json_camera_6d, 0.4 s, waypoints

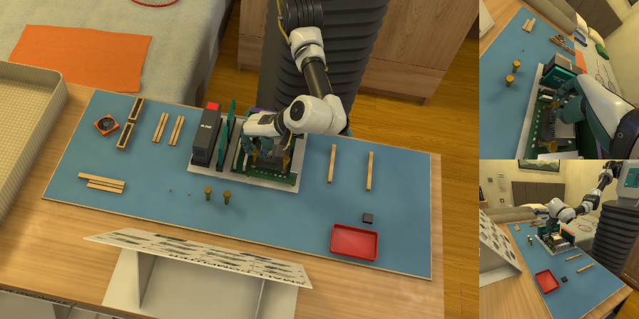R 40 -21 1237, -5 55 83, -87 -43 24, 10, tips 15 33 124, 24 58 126, 6 58 124, -10 43 56, -22 42 51. Base. Camera 1113, 5 -55 -83
{"arm": {"position": [0.040, -0.021, 1.237], "rotation": [-0.487, 0.715, -0.502, -0.872, -0.428, 0.236], "gripper": 0.010, "thumb": [0.015, 0.033, 0.124], "index": [0.024, 0.058, 0.126], "middle": [0.006, 0.058, 0.124], "ring": [-0.010, 0.043, 0.056], "little": [-0.022, 0.042, 0.051]}, "base": [0.000, 0.000, 0.000]}

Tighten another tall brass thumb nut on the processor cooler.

{"arm": {"position": [0.040, -0.021, 1.236], "rotation": [-0.146, 0.817, -0.558, -0.988, -0.147, 0.042], "gripper": 0.016, "thumb": [0.014, 0.029, 0.124], "index": [0.024, 0.062, 0.126], "middle": [0.006, 0.062, 0.125], "ring": [-0.010, 0.044, 0.055], "little": [-0.022, 0.042, 0.051]}, "base": [0.000, 0.000, 0.000]}
